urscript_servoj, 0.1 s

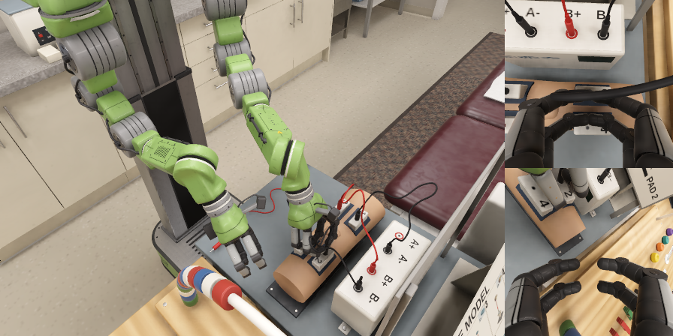R joints 2 -35 85 62 28 -91 55, 577 -212 901, 58 0 -82, 71 -50 50, 22, tips 18 -19 131, 18 19 130, -18 19 130, -18 -19 131. L joints -29 15 59 25 16 -93 147, 638 -58 855, 41 0 -91, 0 -100 0, 7, tips 18 10 130, 18 -12 129, -18 -5 129, -18 5 129. Torso joints 661. Base. Camera 870 -447 1566, -54 47 -70, 71 70 -7
servoj([0.0380, -0.6072, 1.4758, 1.0791, 0.4934, -1.5926, 0.9598]) # right
rq_move(211) # right
set_thumb([0.018, -0.019, 0.131]) # right
set_index([0.018, 0.019, 0.130]) # right
set_middle([-0.018, 0.019, 0.130]) # right
set_ring([-0.018, -0.019, 0.131]) # right
servoj([-0.5101, 0.2570, 1.0320, 0.4387, 0.2784, -1.6193, 2.5743]) # left
rq_move(242) # left
set_thumb([0.018, 0.010, 0.130]) # left
set_index([0.018, -0.012, 0.129]) # left
set_middle([-0.018, -0.005, 0.129]) # left
set_ring([-0.018, 0.005, 0.129]) # left
set_torso([0.661])
set_base([0.000, 0.000, 0.0000])

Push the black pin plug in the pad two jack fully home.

servoj([0.0384, -0.6018, 1.4755, 1.0742, 0.4945, -1.5944, 0.9602]) # right
set_middle([-0.018, 0.018, 0.130]) # right
set_ring([-0.018, -0.018, 0.131]) # right
servoj([-0.5091, 0.2711, 1.0106, 0.4223, 0.2828, -1.6164, 2.5716]) # left
rq_move(255) # left
set_thumb([0.018, -0.001, 0.124]) # left
set_index([0.018, 0.005, 0.120]) # left
set_middle([-0.018, 0.008, 0.120]) # left
set_ring([-0.018, -0.008, 0.120]) # left
